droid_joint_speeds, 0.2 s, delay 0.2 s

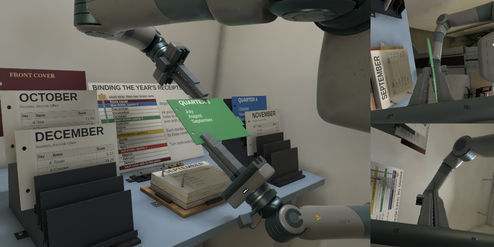R joints -1 12 -68 102 -131 -52 20, 395 108 188, 75 35 55, -56 -8 82, 1. L joints 84 18 -93 68 -40 102 -23, 527 33 272, -78 -29 -56, -56 -8 82, 14. Torso joints 743. Base. Camera -177 580 383, 80 -57 -21, -56 -82 10

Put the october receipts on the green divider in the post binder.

[-0.33, -0.08, 0.26, 0.21, 0.57, 0.48, -0.40, 1.00, 0.12, 0.55, -0.06, 1.13, -0.29, -0.81, 0.19, 0.89, 0.002, 0.000, 0.000, 0.00]
